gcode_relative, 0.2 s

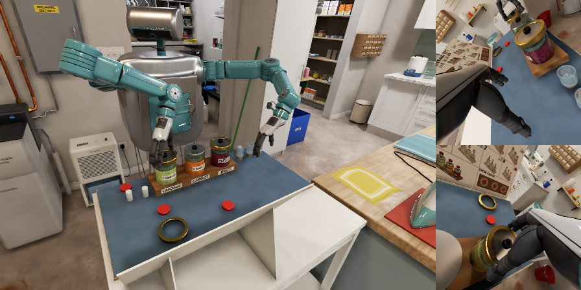R 407 -129 1045, 0 0 -100, 71 -70 0, 96, tips 15 -10 124, 21 104 125, 4 105 125. L 502 261 1024, 0 -1 -100, -27 96 -1, 96, tips 15 13 123, 21 -106 124, 4 -107 125. Base. Camera 1086 -331 1480, -74 46 -49, 51 86 4

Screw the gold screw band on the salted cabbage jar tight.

T1 G91 G1 X-0.5 Y-0.5 Z-0.1 A-0.1 B0.0 C20.0 S96.0
T1 M100 (thumb) 0.0 -0.9 -0.4
T1 M100 (index) 0.1 1.4 -0.5
